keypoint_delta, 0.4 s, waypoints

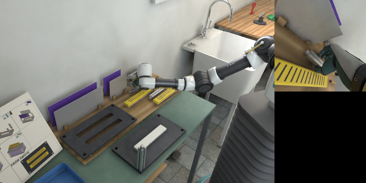R 38 849 1188, 26 94 22, -63 -1 77, 38, tips 15 21 124, 21 73 125, 4 74 125, -12 73 122, -27 76 109. Base. Camera 1742, 2 60 80, 100 -4 0

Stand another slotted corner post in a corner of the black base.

R500506499502501497496501504t500500500i500500500m500500500l500500500 B500500500
